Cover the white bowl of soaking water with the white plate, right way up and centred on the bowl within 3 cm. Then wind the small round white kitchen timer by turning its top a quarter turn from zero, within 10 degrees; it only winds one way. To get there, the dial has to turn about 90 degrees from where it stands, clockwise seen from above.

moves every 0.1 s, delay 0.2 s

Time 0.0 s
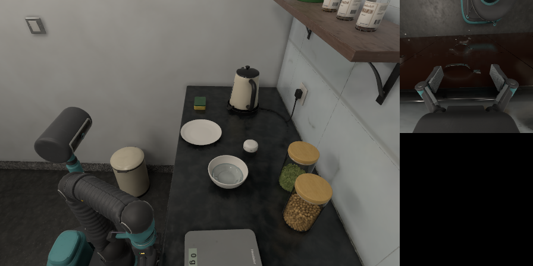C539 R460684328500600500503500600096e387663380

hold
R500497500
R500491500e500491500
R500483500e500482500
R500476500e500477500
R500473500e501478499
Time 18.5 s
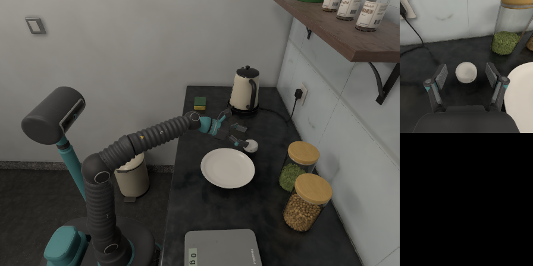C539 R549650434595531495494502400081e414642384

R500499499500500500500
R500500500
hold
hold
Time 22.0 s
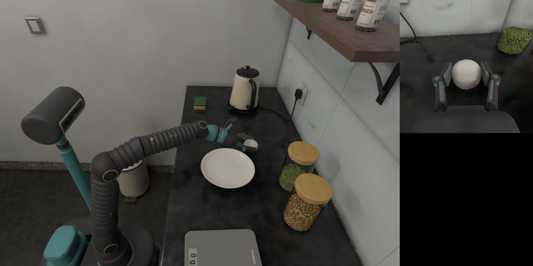C539 R556660434595530495495500400061e419643386

R502510499500517502500
R502510499500519502500
R502509499500519501500
R503509499500519501500
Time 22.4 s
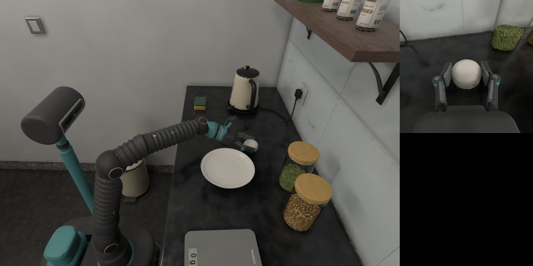C539 R556660434593530477476500403061e425646392

R503509499500519502500
R503509499501519501500
R503509499501518501500
R503508499501518501500
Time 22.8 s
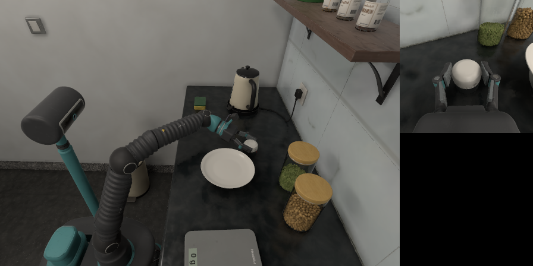C539 R555660434583530453451500413061e434651402

R503508499500518501500
R502508499500516501500
R502509500501512501500
R502509500501507501500
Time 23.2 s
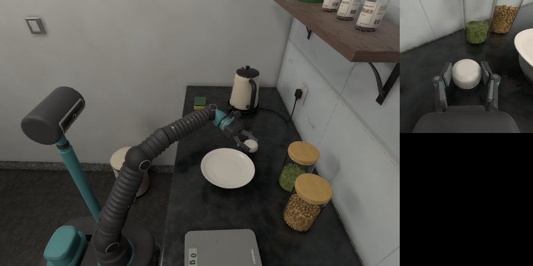C539 R555660434569530434431500428061e444659412

hold
hold
R502506499500500501514
R501503498
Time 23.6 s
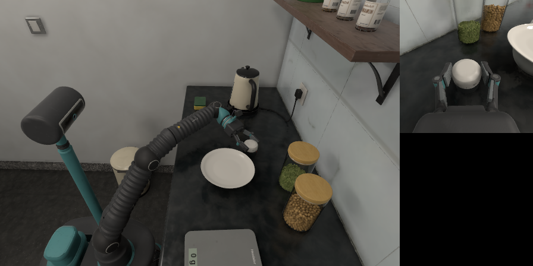C539 R555660434563530429425501434061e447662414

R500501498
R499496499
R499495500501497500500
R500498500500492500500
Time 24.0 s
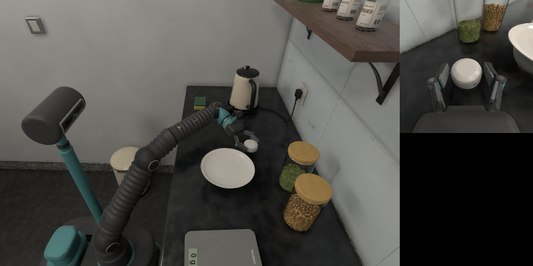C539 R555661433563530428425500434075e446662414

R500499499500487500500
R500500499500484500500
R500500500501482500500
R500500500501481500500
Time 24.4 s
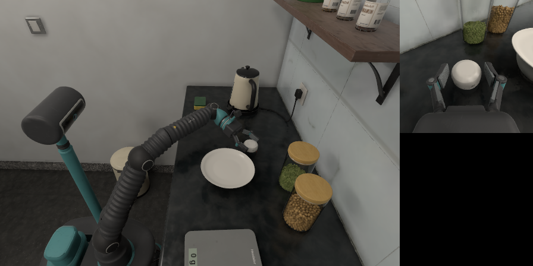C539 R555660433574530439436500423075e439655407

R500500500500481501500
R499500500500481501500
R499500500500481500500
R500500500500482500500
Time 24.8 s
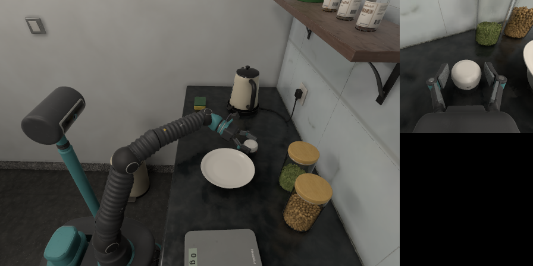C539 R556660434585531458456500410075e431650400

R500500500500482500500
R500500500501482500500
R499499500501484500500
R500499500500488500500
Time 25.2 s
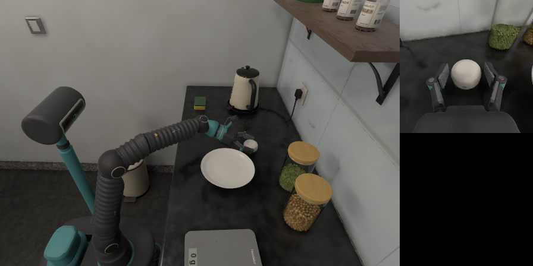C539 R555660434594530485484500401075e421644388

hold
R500500499500498500500
hold
R500500500500500500460
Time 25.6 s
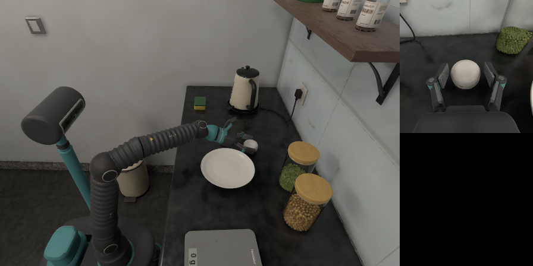C539 R555660434595530495495500400075e418643385

R500500500500500501460
R500500500500500500460
R500500500500500500460
R500501500500500500460
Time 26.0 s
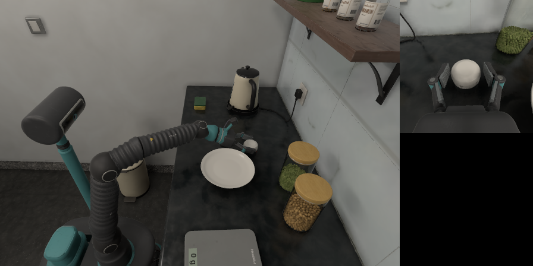C539 R555660434595531495495500400061e418643385

R500501500500500500490
R500502500500500500490
R501506500500500500490
R502510500
R502511500500503501500
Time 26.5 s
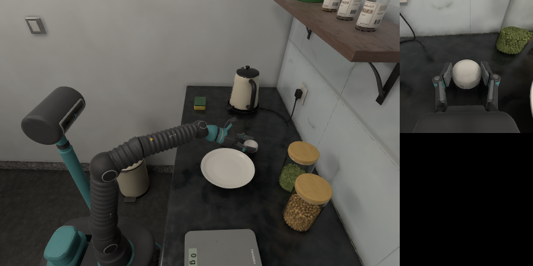C539 R555660434595530495495500400061e418643385

R502511500500508502500
R502511500500513502500
R502511500500516502500
R502511500500518502500
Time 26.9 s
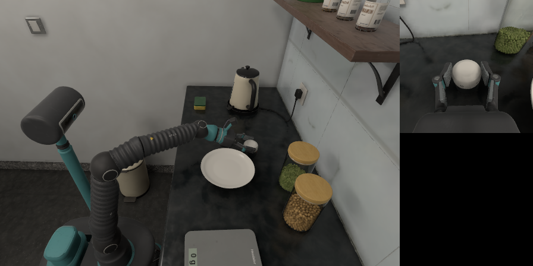C539 R555660433595529491490500400061e419643387

R502510500501519502500
R502510500501519502500
R502510500500518502500
R503510500500518501500
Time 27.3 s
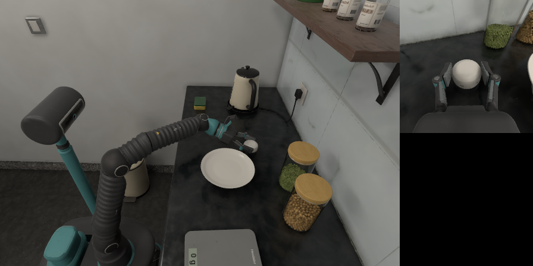C539 R555660433590529468467500406061e426646394

R503510499500518501500
R503510499501518501500
R502509499501518501500
R502510500501515502500
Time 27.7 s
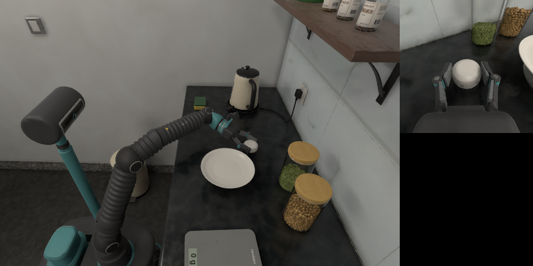C539 R555660433577529444441500419061e437654406

R502509500501512502500
hold
R502509500500503501500
hold
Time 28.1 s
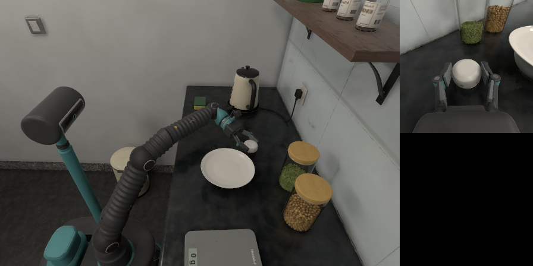C539 R555660433565530430427501432061e445661413

hold
R502507500501500502519
R502504500
R502502500
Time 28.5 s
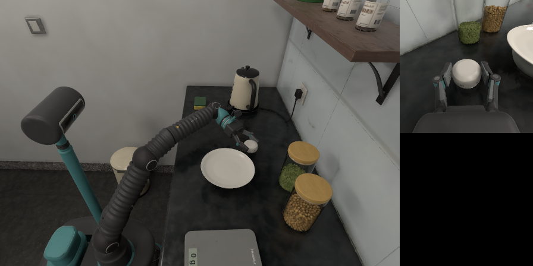C539 R555660433565530430426501433061e445661413

R501499501500500501500
R498493501
R497491502
R496487504
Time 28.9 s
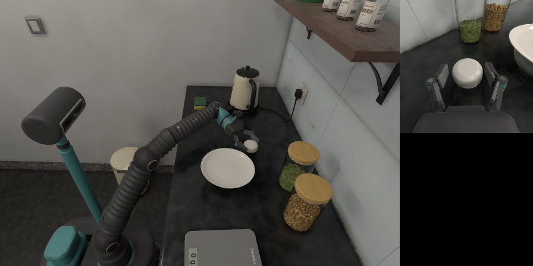C539 R555660433564531430426500433080e446661413

R493481507499500499500
R490478511498500498500
R487476513496500496500
R485476516494500494500
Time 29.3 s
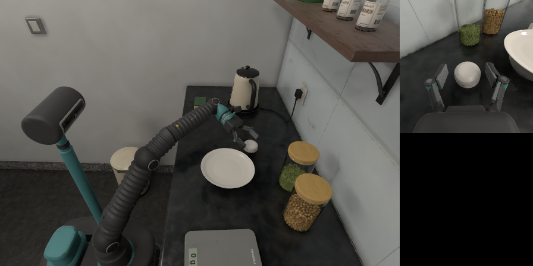C539 R553654436564530430426500432080e446663416

R483477517493500493500
R486482515494500494500
R491488510496500496500
R496495504
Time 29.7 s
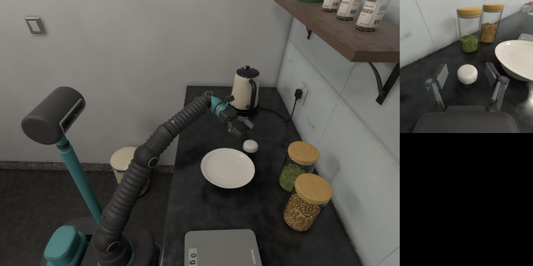C539 R547644443566519428426500432080e444664420

hold
hold
hold
R500500500
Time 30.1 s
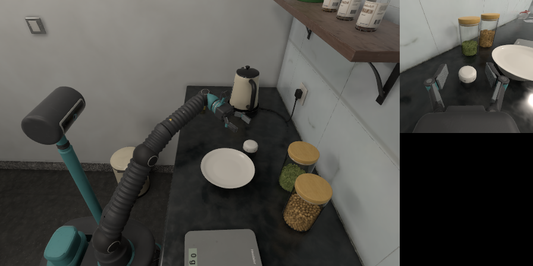C539 R545642444567516427426500432080e443664420

hold
hold
hold
hold
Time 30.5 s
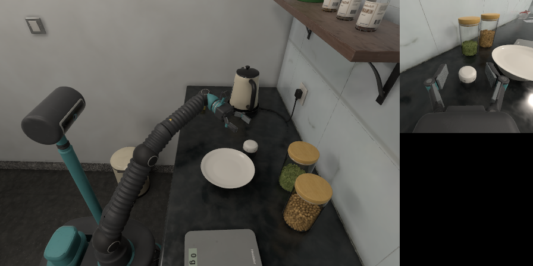C539 R545642444567516427426500432080e443664420

hold
hold
hold
hold
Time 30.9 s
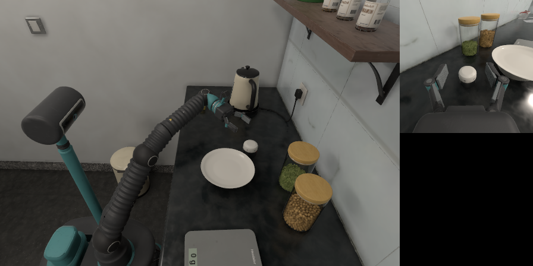C539 R545642444567516427426500432080e443664421

done
